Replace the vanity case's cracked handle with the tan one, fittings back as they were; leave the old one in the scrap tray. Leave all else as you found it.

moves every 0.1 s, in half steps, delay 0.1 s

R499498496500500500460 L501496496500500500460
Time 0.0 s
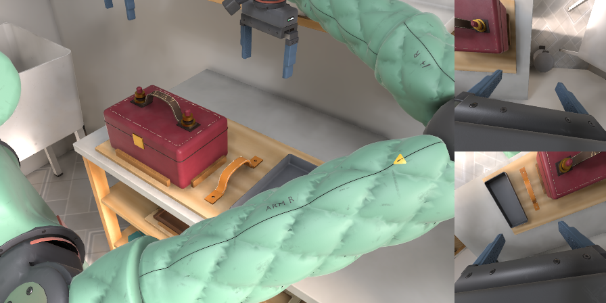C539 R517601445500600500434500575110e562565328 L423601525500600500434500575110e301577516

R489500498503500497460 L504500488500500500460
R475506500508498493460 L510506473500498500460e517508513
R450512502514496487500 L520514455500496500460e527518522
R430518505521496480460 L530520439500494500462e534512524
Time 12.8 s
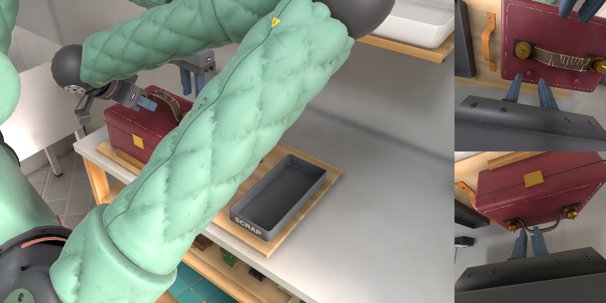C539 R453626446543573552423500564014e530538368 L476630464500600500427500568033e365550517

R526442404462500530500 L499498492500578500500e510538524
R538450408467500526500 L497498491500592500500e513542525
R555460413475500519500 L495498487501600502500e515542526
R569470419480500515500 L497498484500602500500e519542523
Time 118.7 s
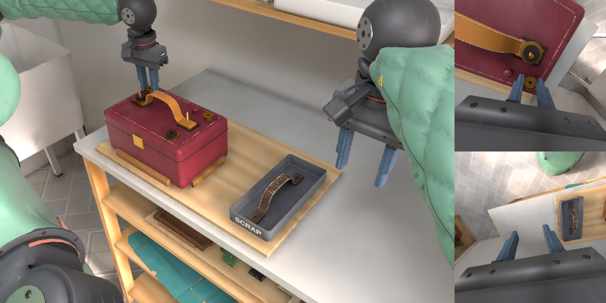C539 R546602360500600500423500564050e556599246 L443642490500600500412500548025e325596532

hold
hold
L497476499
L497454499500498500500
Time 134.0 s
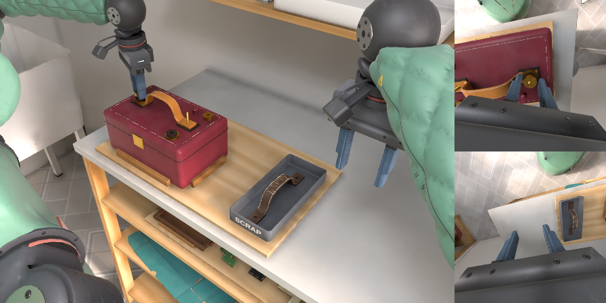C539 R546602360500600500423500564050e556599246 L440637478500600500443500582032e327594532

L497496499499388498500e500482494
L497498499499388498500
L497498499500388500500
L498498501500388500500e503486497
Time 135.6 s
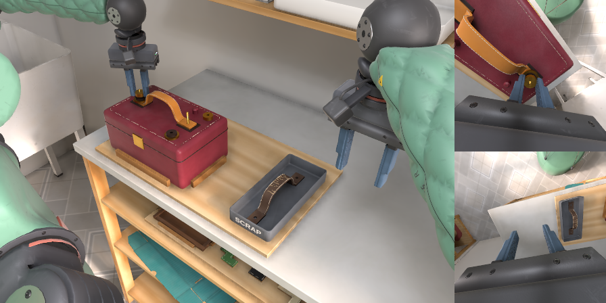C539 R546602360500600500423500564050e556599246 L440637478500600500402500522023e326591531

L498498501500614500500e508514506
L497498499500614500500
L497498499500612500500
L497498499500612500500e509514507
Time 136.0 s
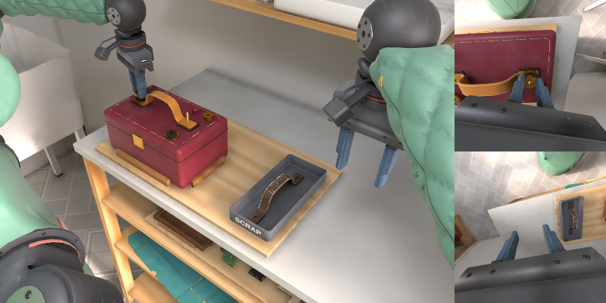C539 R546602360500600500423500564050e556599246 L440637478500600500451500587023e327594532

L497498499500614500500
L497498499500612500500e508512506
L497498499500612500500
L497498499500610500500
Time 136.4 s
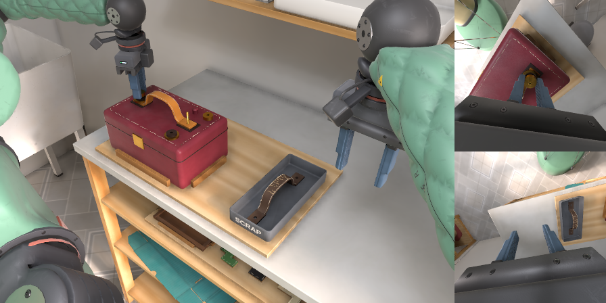C539 R546602360500600500423500564050e556599246 L440637478500600500531500595023e328597533

L497498499500614500500e510514505
L497498499500614500500
L497498499500614500500e510512505
L497498499500612500500
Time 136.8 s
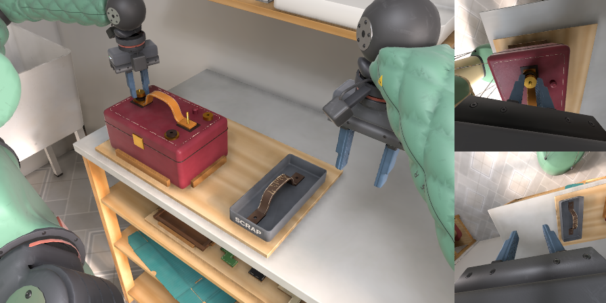C539 R546602360500600500423500564050e556599246 L440637478500600500591500541023e328600534

L497498499500610500500
L497498499500610500500e508516506
L497498499500612500500
L497498499500612500500e512514504
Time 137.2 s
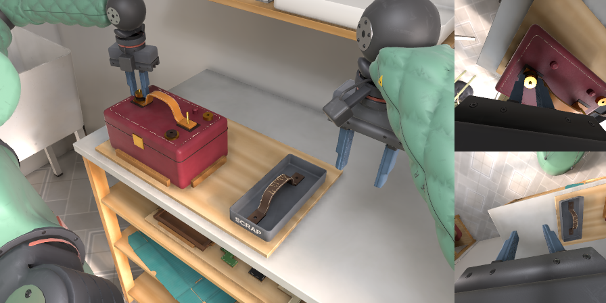C539 R546602361500600500423500564050e556599246 L440637478500600500592500461023e329603535

L497498499500614500500
L497498499500612500500e512514504
L497498499500590500510
L497498499500544500509
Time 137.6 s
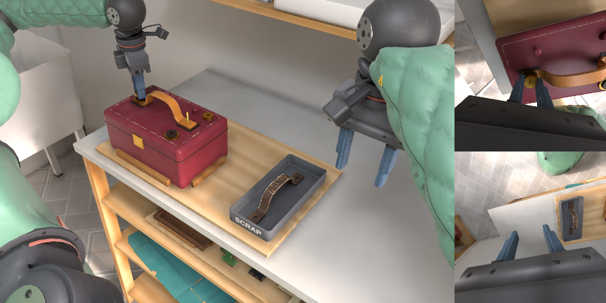C539 R546602360500600500423500564050e556599246 L440637478500600500533500406023e331606536

hold
hold
L498498501500474500500
L498498501500430500500e499488498
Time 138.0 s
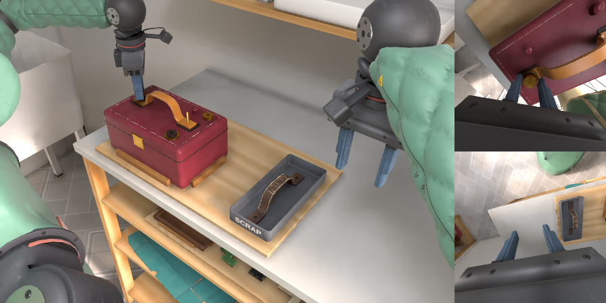C539 R546602360500600500423500564050e556599246 L440638477500600500514500401032e331607536

L498498501500400500500
L497496499500388500500
L497498499500388500500e499486498
L497498499500390500500
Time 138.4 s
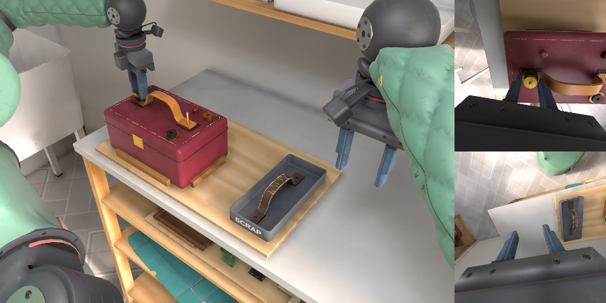C539 R546602360500600500423500564050e556599246 L440637478500600500571500430032e330604535

L497496499502390499500
L497498499500388500500e503486497
L498498501500386500500
L498498501500388500500
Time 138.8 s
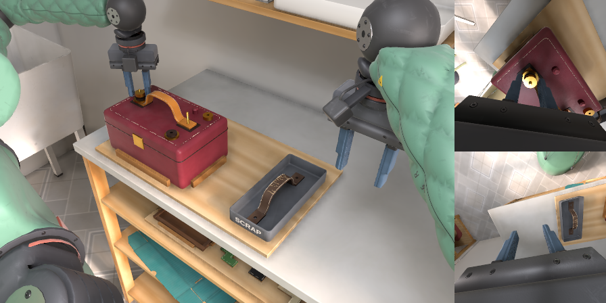C539 R546602360500600500423500564050e556599246 L440638478500600500600500504032e329601535

L497498499500386500500e501486497
L497498499500388500500
L497496499500388500500
L497498499500388500500e501488497
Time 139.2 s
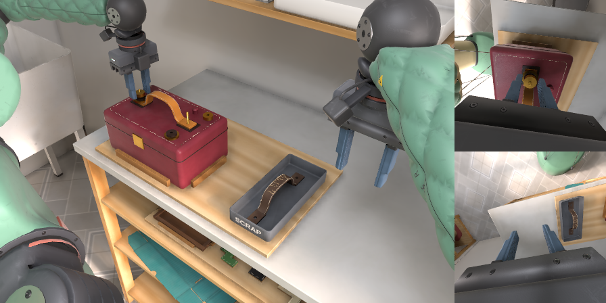C539 R546602361500600500423500564050e556599246 L440638478500600500564500577032e328598534

L498498501500388500500
L497498499502388499500
L497498499502388499500e499484498
L497498499499386498500
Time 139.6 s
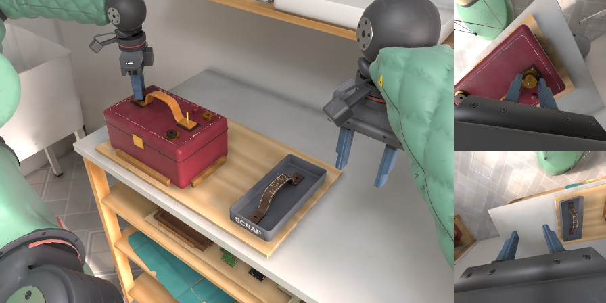C539 R546602360500600500423500564050e556599246 L440638478500600500487500599032e327596533

L498496501499386498500
L498498501500386500500e501486497
L497498499500388500500
L497498499500388500500e501486497
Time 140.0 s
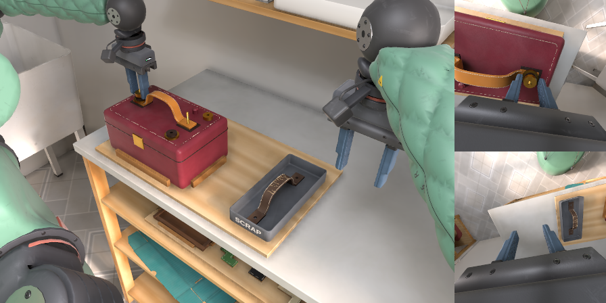C539 R546602360500600500423500564050e556599246 L440638478500600500418500557032e326592532

L497498499500386500500
L498498501500388500500e501482496
L498498501499388498500
L497496499501404497468
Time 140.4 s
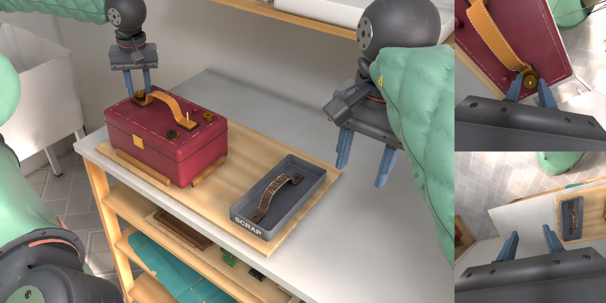C539 R546602360500600500423500564050e556599246 L440638478499600500402499478032e326589531

L497498499500446500500
L497498499500484500500
hold
hold
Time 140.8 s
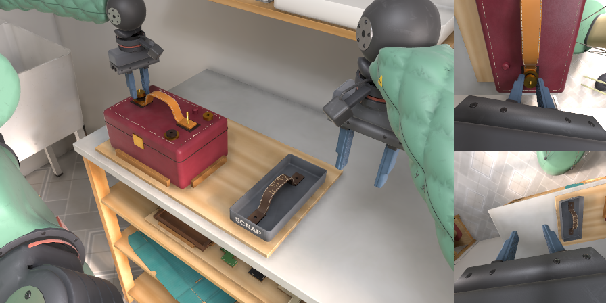C539 R546602360500600500423500564050e556599246 L440638478500600500422500438025e325588530

hold
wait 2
L497498499500546500500e508504504
L497498499500592500500
L497498499500612500500e509514507
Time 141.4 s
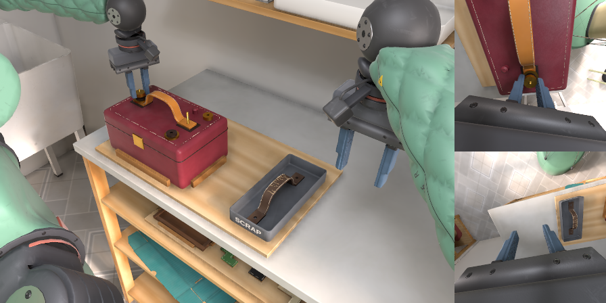C539 R546602360500600500423500564050e556599246 L440638478500600500410500457024e325588530

L497498499500614500500
L497498499500612500500e508510506
L497498499500612500500
L497498499500614500500
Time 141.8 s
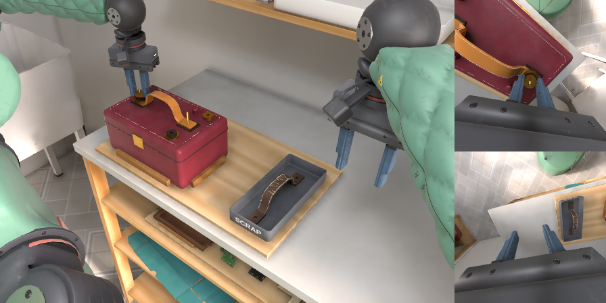C539 R546602361500600500423500564050e556599246 L440638478500600500407500537024e326591531

L497498499500614500500e511516507
L497498499500614500500
L497498499500612500500
L497498499500614500500e511516507
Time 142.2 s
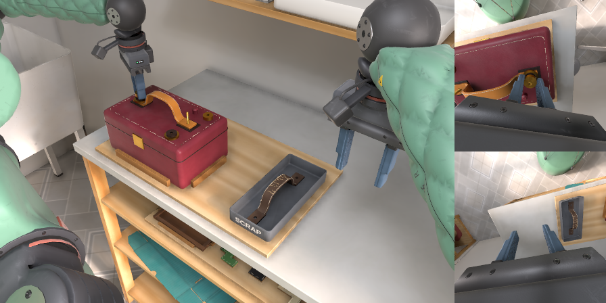C539 R546602360500600500423500564050e556599246 L440638478500600500465500594024e327594532

L497498499500612500500
L497498499500612500500e510512505
L497498499500612500500
L497498499500612500500
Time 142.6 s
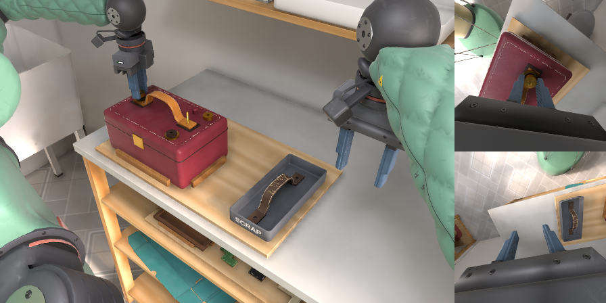C539 R546602360500600500423500564050e556599246 L440638478500600500546500589024e328597533

L497498499500612500500e510510505
L497498499500614500500
L497498499500612500500
L497498499500612500500e508514506
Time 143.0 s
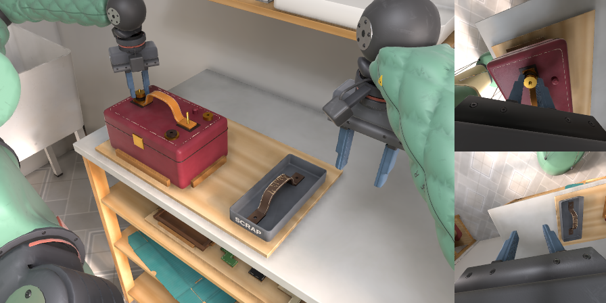C539 R546602360500600500423500564050e556599246 L440638478500600500597500526024e328600534

L497498499500614500500
L497498499500612500500
L497498499500614500500e508514506
L497498499500612500500
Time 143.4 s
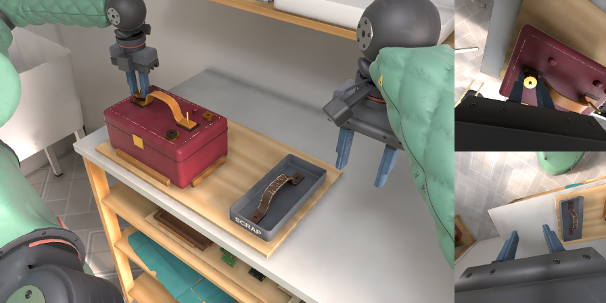C539 R546602360500600500423500564050e556599246 L440638478500600500584500446024e330603535

L497498499500610500500
L497498499500610500510e510514505
L497498499500576500507
L497498499500532500500
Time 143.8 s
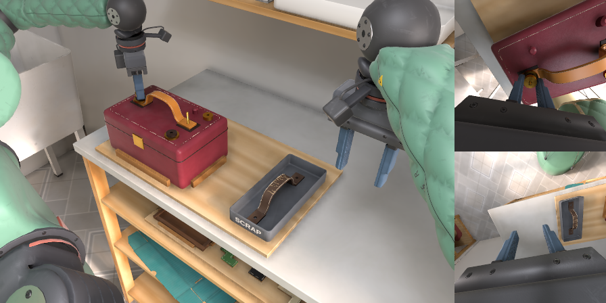C539 R546602361500600500423500564050e556599246 L440638478500600500521500402024e331606536

hold
L498498501500496500500
L498498501500462500500
L498498501500418500500
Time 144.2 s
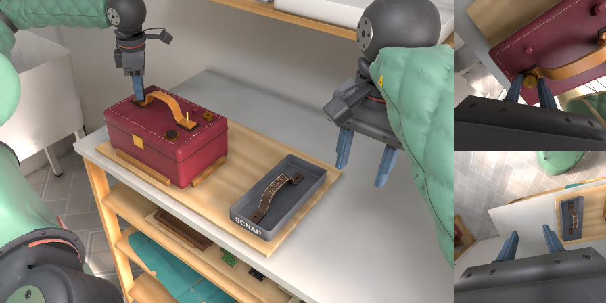C539 R546602360500600500423500564050e556599246 L440638478500600500518500402031e331606536

L497498499500394500500e501486497
L497498499502390499500
L497496499502386499500
L497498499499386498500e497488497
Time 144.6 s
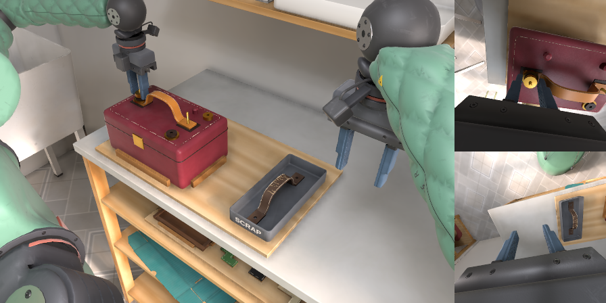C539 R546602360500600500423500564050e556599246 L439638478500600500581501442031e330604535

L498496501499388498500
L498496501500390500500
L497498499500388500500e503484497
L497498499500386500500
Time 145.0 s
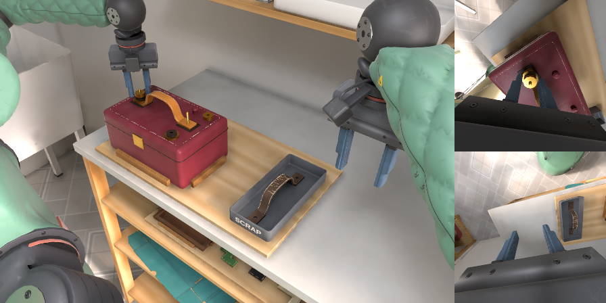C539 R546602360500600500423500564050e556599246 L440638478500600500598500521031e329602535

L497496499500390500500
L497498499500388500500e502490499
L498498501500386500500
L497498499500388500500e501486497
